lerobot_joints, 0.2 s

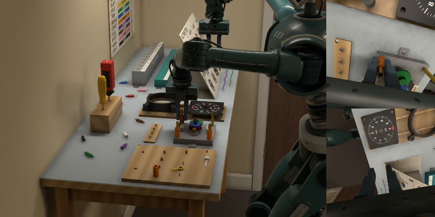R joints 136 58 -122 124 -66 85 -32, 350 -239 215, -1 -1 -100, 100 1 -1, 24. L joints 97 10 -112 90 97 -69 -12, 437 -5 38, 0 0 -100, -100 -1 0, 16. Torso joints 408. Base. Camera 181 1768 809, 17 -91 -38, -98 -18 -1
{"right_j1.pos": 136.5, "right_j2.pos": 58.1, "right_j3.pos": -122.4, "right_j4.pos": 124.5, "right_j5.pos": -66.0, "right_j6.pos": 85.3, "right_j7.pos": -32.2, "right_grip.pos": 21, "left_j1.pos": 96.8, "left_j2.pos": 10.2, "left_j3.pos": -112.0, "left_j4.pos": 90.1, "left_j5.pos": 97.3, "left_j6.pos": -69.2, "left_j7.pos": -11.9, "left_grip.pos": 14, "t1.pos": 407.8, "forward.pos": 0.0, "left.pos": 0.0, "turn_left.pos": 0.0}

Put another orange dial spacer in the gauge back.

{"right_j1.pos": 136.5, "right_j2.pos": 58.1, "right_j3.pos": -122.4, "right_j4.pos": 124.5, "right_j5.pos": -65.9, "right_j6.pos": 85.3, "right_j7.pos": -32.2, "right_grip.pos": 21, "left_j1.pos": 96.8, "left_j2.pos": 10.2, "left_j3.pos": -112.0, "left_j4.pos": 90.2, "left_j5.pos": 97.3, "left_j6.pos": -69.2, "left_j7.pos": -11.8, "left_grip.pos": 23, "t1.pos": 407.6, "forward.pos": -0.1, "left.pos": 0.0, "turn_left.pos": 0.0}
